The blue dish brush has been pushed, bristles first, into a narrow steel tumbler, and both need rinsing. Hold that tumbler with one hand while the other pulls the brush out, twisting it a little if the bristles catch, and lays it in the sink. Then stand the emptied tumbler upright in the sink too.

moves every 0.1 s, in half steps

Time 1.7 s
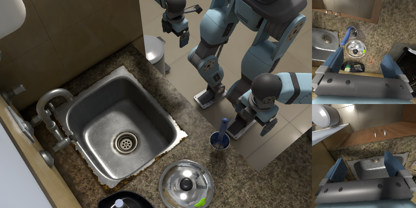C560 R505769478500600500561500421094e470757566 L561739368500600500561500421094e659708378

hold
L498508504497498503500
L495522512491492505500
L493534519487488506500
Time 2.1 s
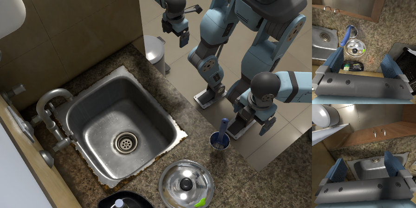C560 R505769478500600500561500421094e470757566 L560743370498600495565498424094e660708378

L489544525482484510500
L487554531479482512500
L485560536475480513500
L485564538473478515500
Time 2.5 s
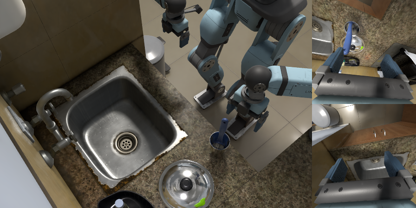C560 R505769478500600500561500421094e470757566 L557755377491597477576491435094e661713380

L485564538473478515500
L484564537475478513500
L484564537475476513500
L485564536475478513500
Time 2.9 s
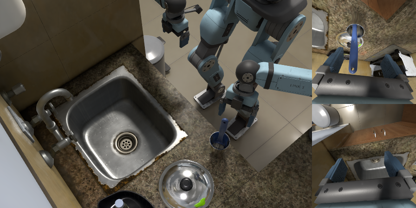C560 R505769478500600500561500421094e470757566 L553769385487589456587489452094e657723383

L486564533473478515500
L486564530473478515500e469558523
L485564526472478513500e465558524
L482562522473478512500
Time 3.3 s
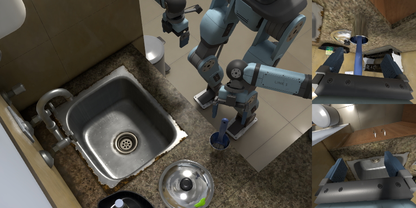C560 R505769478500600500561500421094e470757566 L550784392488576436595490470094e651736388

L481564521475478513500
L483562517475478513500
L483562514475478513500
L483554511476482512500
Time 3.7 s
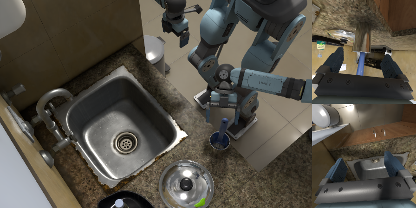C560 R505769478500600500561500421094e470757566 L546798395493561421599496488094e642750396

L486544509482486510500e469532526
L490532503487488506500
L493522501491492505500
L497514503495496504500
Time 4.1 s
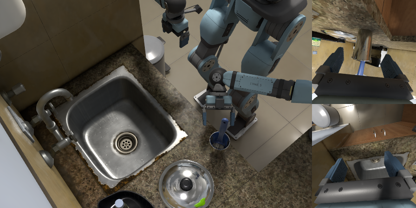C560 R505769478500600500561500421094e470757566 L544804396497553415600500496094e637756401

hold
hold
L499500496
L499506480
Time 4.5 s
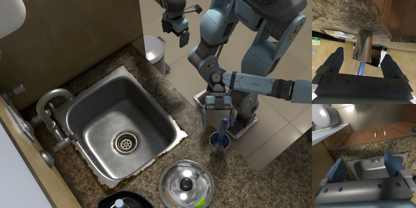C560 R505769478500600500561500421094e470757566 L543805395497553415600500496094e636757401

L499510462500500497500
L498514444
L498516434
L499514439e503484485
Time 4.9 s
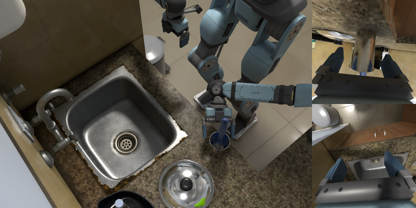C560 R505769478500600500561500421094e470757566 L543808383497553415600499496094e637755399

L499510452e501486486
L500508469e501492492
L500504482
L500502490
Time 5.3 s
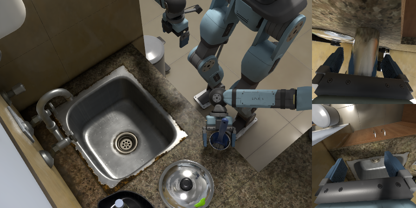C560 R505769478500600500561500421094e470757566 L543809376497553415600499496094e637753397

hold
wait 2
L498500501500500500460
L500500500500500500460
L500500500500500500460
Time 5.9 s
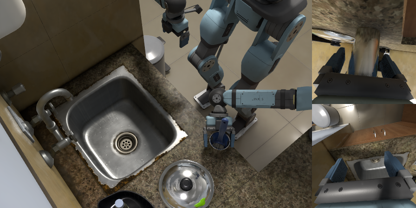C560 R505769478500600500561500421094e470757566 L543809376497553415600499496077e637753397

L500500500500500500460
L500500500500500500460
L500500500500500500490
L500500500500500500490
L500500500500500500490
L500492500
L498478501500502500500
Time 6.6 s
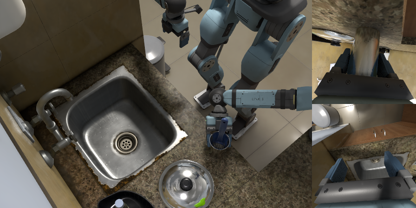C560 R505769478500600500561500421094e470757566 L543809376497553415600499496064e637752397

L496458501500504500500
L494440499500506500500
L493424501500508503500e512468477
L490410500501510502500e513460471
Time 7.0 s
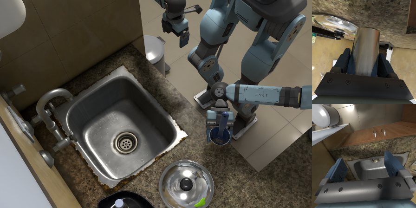C560 R505769478500600500561500421094e470757566 L542796376493553416600500491064e640748394

L484400500501514502500e513460471
L478398502501520502500e513458471
L471406503501526502500e511458473
L466420502501532504500e511460475
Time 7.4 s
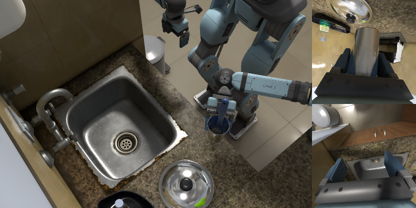C560 R505769478500600500561500421094e470757566 L537774377479554419597501476064e642738387

L461434503502536506500e512464480
L460446505504536505500e512466483
L461452506503536503500e508468485
L461454506503536503500e508468485
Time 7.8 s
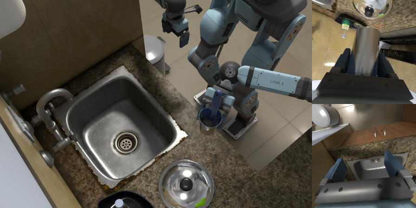C560 R505769478500600500561500421094e470757566 L528762378457555429587505451064e644731383

L461454506504536505500e507468484
L461454506504536505500
L461452506504536505500
L461452506504536505500
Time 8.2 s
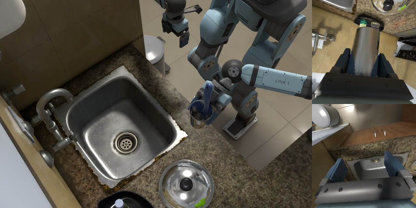C560 R505769478500600500561500421094e470757566 L520751379437555445570509429064e645724380

L462452508504538505500
L462452508504538505500
L462454508502536506500
L464454507502536506500
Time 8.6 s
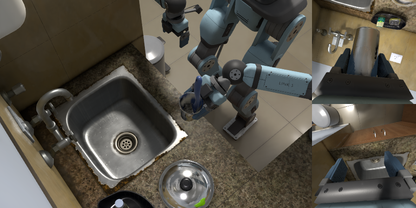C560 R505769478500600500561500421094e470757566 L511741381423554466547513413064e645718377

L464454507503536503500e487458485
L465452508504536502500
L465454508504536505500
L465458508504536505500
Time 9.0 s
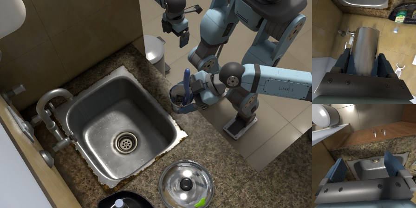C560 R505769478500600500561500421094e470757566 L503730383415552490521516403064e642709374

L465462508503536503500
L467468507503536503500
L468474508504536505500
L466480510504536505500
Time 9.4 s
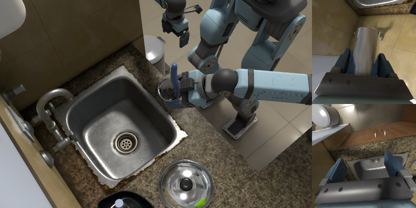C560 R505769478500600500561500421094e470757566 L495723385415549516493519402064e635704372

L468488508504536505500
L469496510504536505500
L469502510502536506500
L469508510501536504500
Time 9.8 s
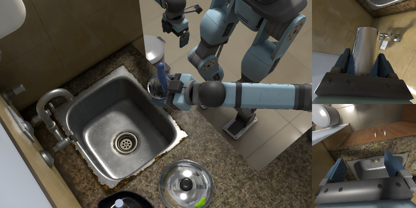C560 R505769478500600500561500421094e470757566 L488722387421546540465520408064e624710374

L468516508503536503500
L468520508503534503500
L471524509503534503500
L472522507503534503500
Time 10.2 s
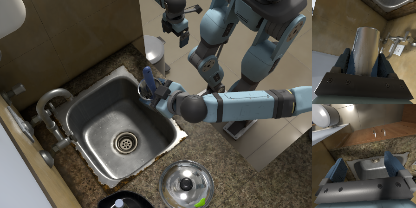C560 R505769478500600500561500421094e470757566 L481726388434543561441521422064e610717377

L477520506503530503500
L481516505503524503500e449502514
L485512504501518502500
L490508503501512502500
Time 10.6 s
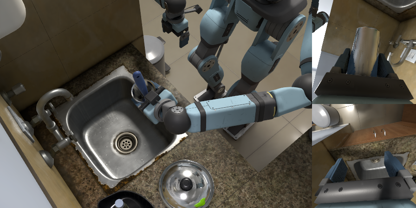C560 R505769478500600500561500421094e470757566 L477730390446540574427521435064e598719381

L494504502500508500500
hold
hold
hold
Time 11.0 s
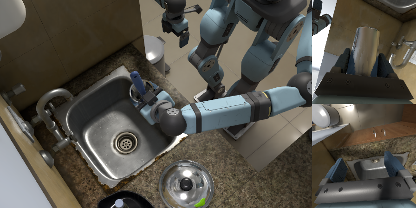C560 R505769478500600500561500421094e470757566 L476731390449540576424521438064e596719382

Re510510500
Re526524500
Re533528499
hold
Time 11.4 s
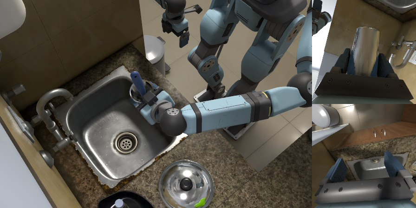C560 R505769478500600500561500421094e475761566 L476731390449540576424521438064e596719382

hold
Re506504501
hold
hold
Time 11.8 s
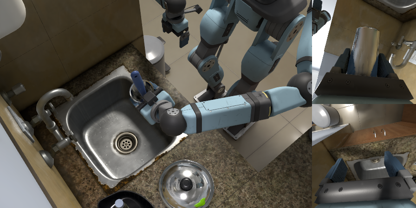C560 R505769478500600500561500421094e476762566 L476731390449540576424521438064e596719382

hold
R521506478485500494481e491494502
R542514457470500489500e483486504
R554516455466500487500e488494507
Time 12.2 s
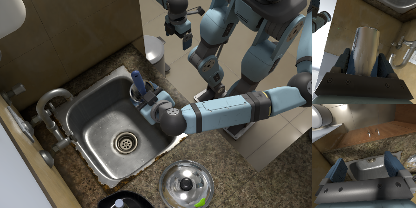C560 R509771473504599489561489421092e474760566 L476731390449540576424521438064e596719382

R556518458467500486500e512512508
R559524459480500485500e532522492
R561530457496500485500
R567538452504500486500 L500500497501500502500
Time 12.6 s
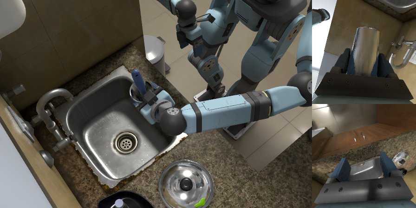C560 R522776464515596475558471424075e480764563 L476731390449540576424521438064e596718382

R573544447506500485500
R578544443507502484500 L500500500
R576542445507502484500
R576542445506500485500
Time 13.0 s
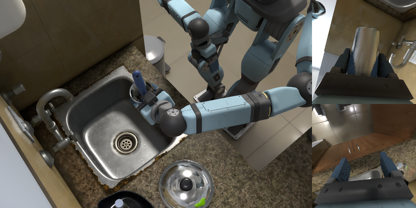C560 R539786452526595480554469422075e493768551 L476731390449540576424521438064e596719382

R572536440503500487500
R555514428500500497500e540488433
R531486422495500509500
R495456431489500522500
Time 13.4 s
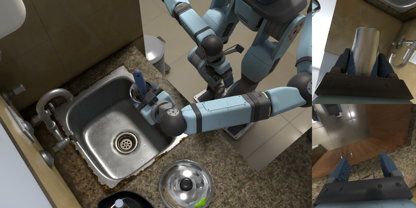C560 R551789436528594481554468422075e503766537 L476731390449540576424521438064e596719382

R462434448487498529500
R447424458486498533500
R445424462484500534500
R445422462484500534500
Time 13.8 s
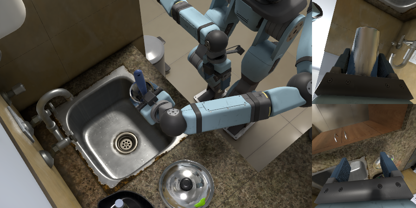C560 R541774426505596471561474425075e497756527 L476731390449540576424521438064e596719382

R445422462486498533500e462442464
R447422464486498533500e462438467
R447422464486500533500e466440468
R447422464486500533500
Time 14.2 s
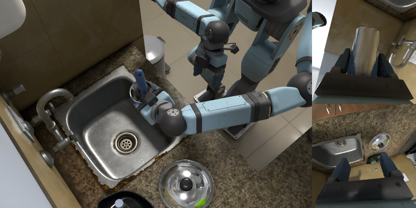C560 R529756418482590460567482428075e489743519 L476731390449540576424521438064e596719382

R447422464487498534500
R445422462487498534500
R447422464486500533500
R447420464484500534500e473436480
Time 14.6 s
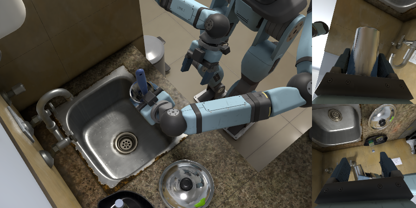C560 R517739409460578451571493430075e483730513 L476731390449540576424521438064e596719382

R448420465484498534500e473434483
R448420465486498533500e477436485
R448420465486498533500
R447420464486500533500
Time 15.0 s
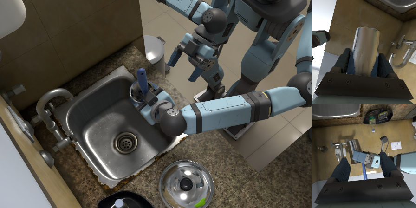C560 R505721401443559443573504432075e478715510 L476731390449540576424521438064e596719382

R448418465486500533500
R452420467486498533500e485440492
R456426469487498531500
R460436474489498525500
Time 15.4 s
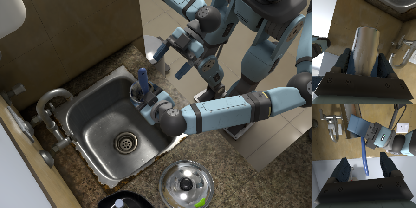C560 R494703394432537437571514431075e475703508 L476731390449540576424521438064e596719382

R469450479491500520500
R477464485493500516500
R487476490495500509500
R495488497498500504500
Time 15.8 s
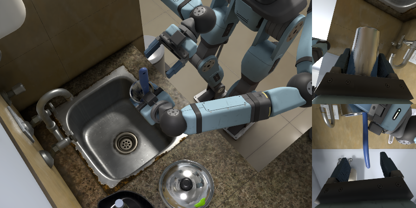C560 R489695390428525435569519430075e475698507 L476731390449540576424521438064e596719382

hold
R500500500
hold
hold
R500504500 L500504500
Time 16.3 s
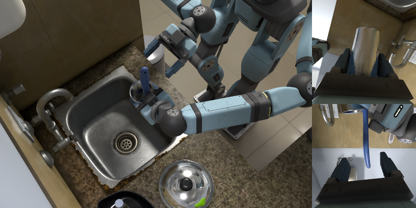C560 R489694390428525435569519430075e475698507 L476731390449540576424521438064e596719382

R500512500e497508503 L500512500e502510499
R500522500e497518503 L500522500e502520499
R500530500e498530501 L500530500e502530499
R500538500e498538501 L500536500e500538500
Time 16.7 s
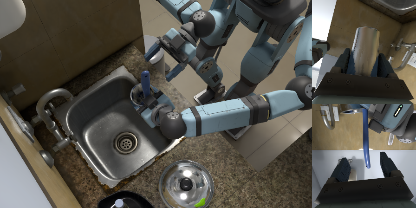C560 R489700390428525435569519430075e475701507 L476737390449540576424521438064e596723382

R500546500e498544501 L500544500e500544500
R500552500e498548501 L500550500e500546503
R500550500e500548503 L500550500e500544503
R500542500e498542501 L500542500e500540500
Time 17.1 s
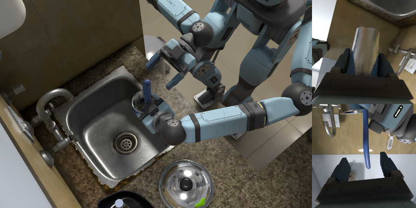C560 R489711390428525435569519430075e475712507 L476748390449539576424521438064e596733382

R500538500e498540501 L500538500e500540500
R500538500e498540501 L502538499e500540500
R500536500e498538501 L500538500e500538500
R500538500e498540501 L500540500e500540500
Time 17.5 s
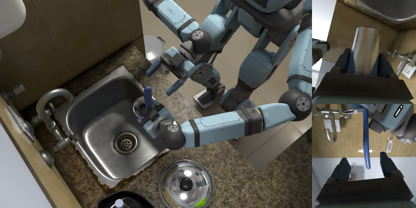C560 R489720390428525435569519430075e475721507 L476757390449540576424521438064e596742382

R501542502e498542501 L500542500e500542500
R500540500e498542501 L500538500e500542500
R500540500e500542500 L500538500e500542500
R500542500e498542501 L501542502e500542500
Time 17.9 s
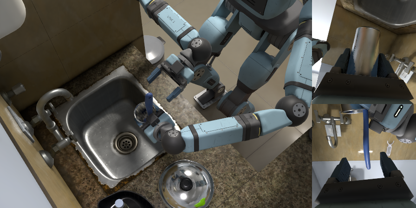C560 R489729390428525435569519430075e475730507 L476766390449540576424521438064e596752382

R500542500e498540501 L501540502e502540499
R500540500e498540501 L500540500e500540500
R500540500e500542500 L500540500e500540500
R500542500e500542500 L500542500e500542500
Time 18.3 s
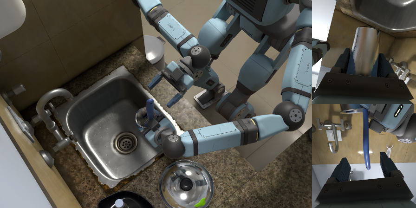C560 R489739390428525435569519430075e475739507 L476775390449540576424521438064e596761382

R500542500e498542501 L502540499e500542500
R500538500e498540501 L500538500e500540500
R501540502e498542501 L500540500e500540500
R501540502e498542501 L500540500e500542500
